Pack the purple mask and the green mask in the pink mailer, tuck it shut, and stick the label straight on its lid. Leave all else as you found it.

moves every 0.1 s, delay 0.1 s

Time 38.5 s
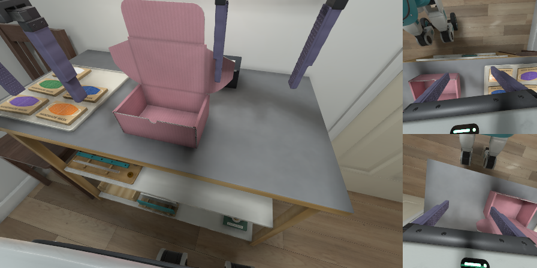C549 R524543320500600500401500515128e581488273 L424549315500600500401500515128e379491255

hold
R500498500 L500498500
R500493500e500493500 L500493500e500493500
R500487500e500486500 L500487500e500486500
R500482500e500481500 L500481500e500481500
R500477500e499479500 L500477500e501479500
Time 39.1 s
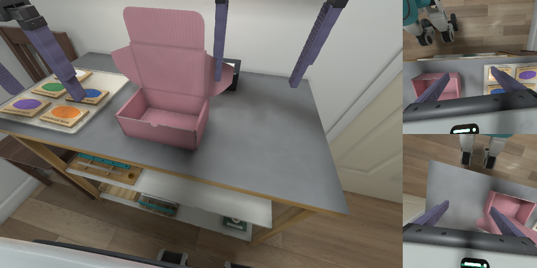C549 R524543320500600500401500515128e581489273 L424548315500600500401500515128e379492255

R500475500e499478500 L500475500e501478500
R500476500e499479500 L500476500e501478500
R500479500e500480500 L500479500e501479500
R500480500e500480500 L500480500e500480500
R500480500e500480500 L500480500e500480500
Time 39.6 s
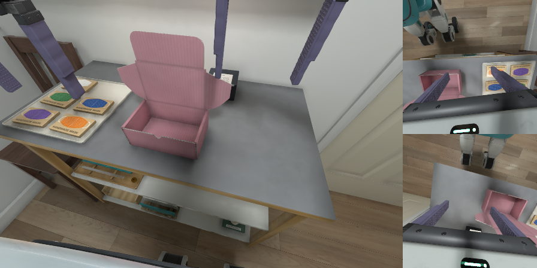C549 R524541320500600500401500515128e581489273 L424547315500600500401500515128e380491255

R500482500e500480500 L500482500e499481500
R500481500e500480500 L500481500e500480500
R500480500e500480500 L500481500e500480500
R500480500e500480500 L500480500e500480500
R500480500e500480500 L500480500e500480500
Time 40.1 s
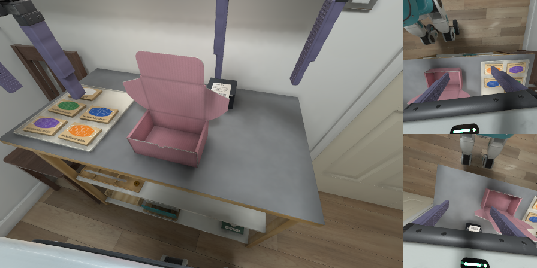C549 R524541320500600500401500515128e581489273 L424547315500600500401500515128e380491255

R500481500e500480500 L500480500e500480500
R500483500e501481500 L500482500e499481500
R500487500e502482501 L500487500e498483501
R500493500e502489501 L500494500e498490501
hold
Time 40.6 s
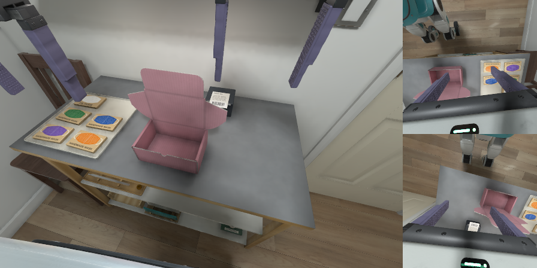C549 R524543320500600500401500515128e581489273 L424549315500600500401500515128e379492255

hold
hold
hold
hold
B500500498
B500500493
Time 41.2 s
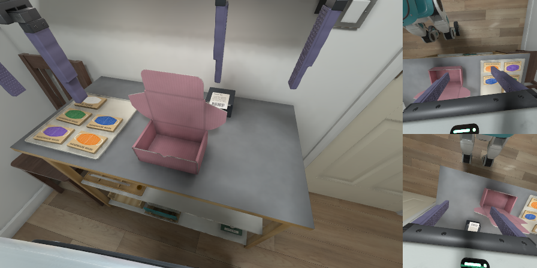C549 R524544320500600500401500515128e581488273 L424549315500600500401500515128e379491256

B500500485
B500500477
B500500470
L501500501 B500500463
R501500500 B500500456
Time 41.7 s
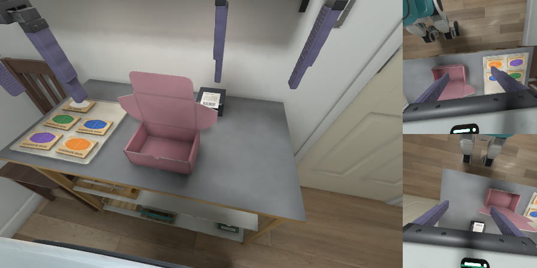C549 R524543320500600500401500515128e581488273 L424549315500600500401500515128e379491256

B500500450
B500500445
B500500440
B500500435
L501499500 B500500430
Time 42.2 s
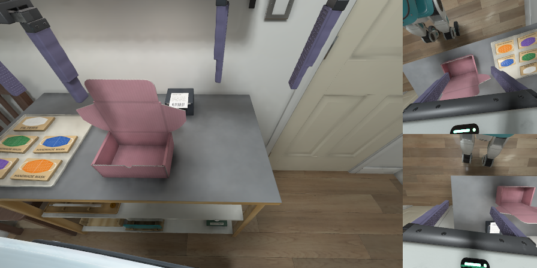C549 R524544320500600500401500515128e582488273 L424549316500600500401500515128e380491256

R501500499 B500500426
B500500423
L500500500 B500500421
B500500420
B500500419
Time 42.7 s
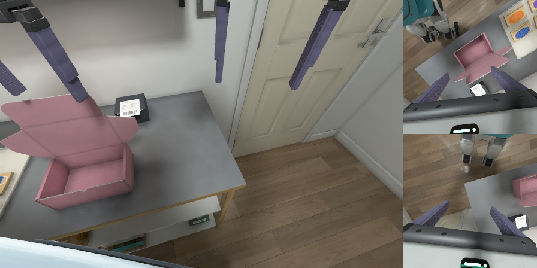C549 R524544320499600500401499515128e582488273 L424549316500600500401500515128e380491256

B500500418
B500500418
B500500419
B500500421
B500500424
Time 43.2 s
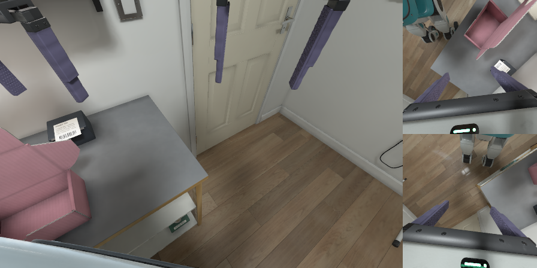C549 R524544320499600500401499515128e582488273 L424549316500600500401500515128e380491256

B500500428
B500500431
B500500435
B500500440
B500500445
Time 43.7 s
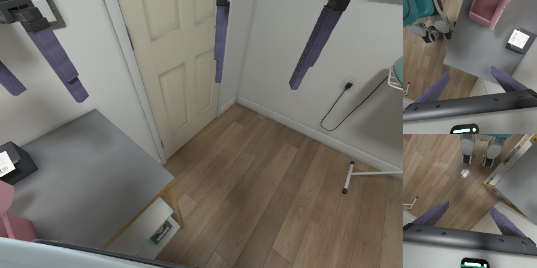C549 R524544320499600500401499515128e582488273 L424549316500600500401500515128e380491256

R499500500 B500500451
B500500458
L499500500 B500500465
B500500471
B500500478
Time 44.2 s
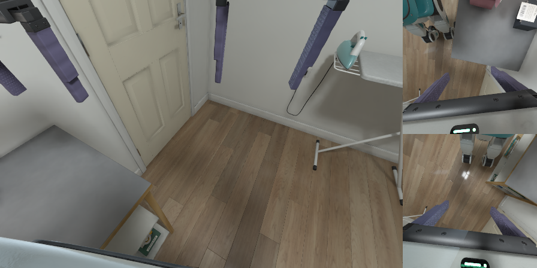C549 R524544320499600500401499515128e582488273 L424549316500600500401500515128e380491256

B500500486
R499500500 L499500499 B500500493
B496500498
B486500500
R500499499 B473500501
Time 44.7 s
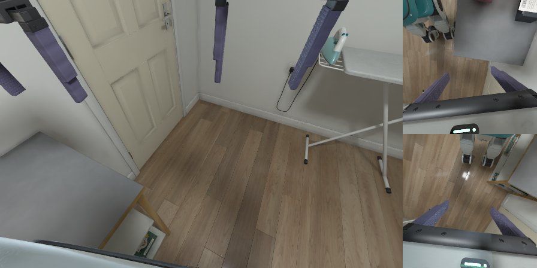C549 R524544320500600500401500515128e581488273 L424549315500600500401500515128e379491255

B461500500
B451500500
B444500500
B440500500
B438500500
